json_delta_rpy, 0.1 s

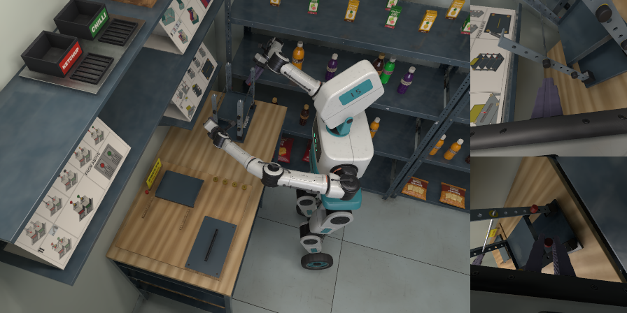R 435 -547 154, 56 40 -73, -68 -29 -68, 17. L 638 -226 213, 24 -85 -47, -68 20 -71, 0. Base. Camera 493 998 1727, 1 -55 -83, -100 -1 -1

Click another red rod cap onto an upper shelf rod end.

{"right": {"position": {"x": 13.2, "y": -2.7, "z": 6.9}, "rotation": {"roll": 3.4, "pitch": -2.4, "yaw": -0.1}, "grip": 0.00}}
